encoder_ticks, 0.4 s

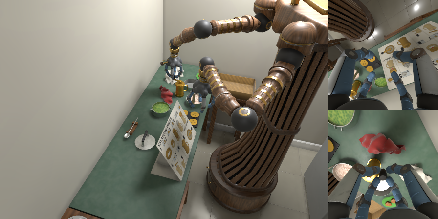R joints -30 96 124 101 -89 -56 33, 646 -355 175, 0 0 -100, -23 -97 0, 31, tips 0 -25 179, 25 0 179, 0 25 179, -25 0 179. L joints 56 76 -95 135 77 -97 -11, 482 183 310, 0 0 -100, 0 100 0, 80, tips 0 50 179, 50 0 179, 0 -49 179, -49 0 179. Torso joints 512. Base. Camera 685 1341 1246, 1 -76 -65, -100 -3 1
1711,3140,3457,3202,1034,1415,2423,31,0,-25,179,25,0,179,0,25,179,-25,0,179,2684,2914,969,3583,2920,950,1922,80,0,50,179,50,0,179,0,-49,179,-49,0,179,512,0,0,2048

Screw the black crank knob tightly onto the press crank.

1711,3140,3457,3202,1034,1415,2424,15,0,-17,179,16,0,179,0,16,179,-18,0,179,2684,2914,969,3583,2920,950,1922,79,0,49,179,50,0,179,-1,-50,178,-49,0,179,512,0,0,2048
